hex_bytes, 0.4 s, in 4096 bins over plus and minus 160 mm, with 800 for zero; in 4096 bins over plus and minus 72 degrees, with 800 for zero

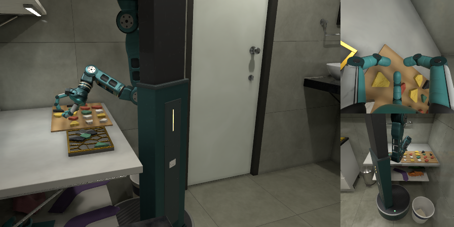R -516 390 1267, -71 70 -12, -44 -29 85, 32, tips 0 -25 137, 21 12 137, -21 12 136. Base. Camera 470, 0 29 96, 100 -1 0

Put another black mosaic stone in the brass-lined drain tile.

732CFB98C6BF7A24D3C6F800800800800800800800800800800800800
